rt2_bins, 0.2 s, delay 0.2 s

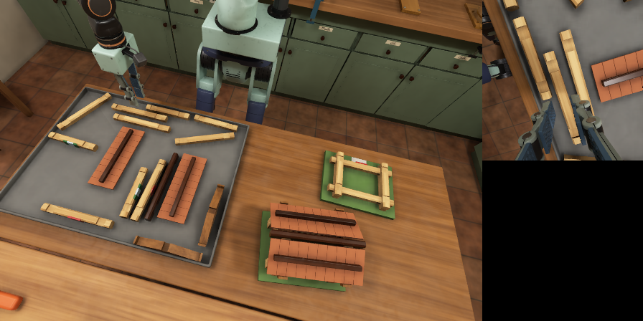R 389 -226 102, 0 1 -100, 100 -4 0, 26. Base. Camera 847 174 671, -49 -5 -87, -23 97 8

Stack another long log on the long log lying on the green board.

0 127 125 116 128 128 128 207 128 128 128
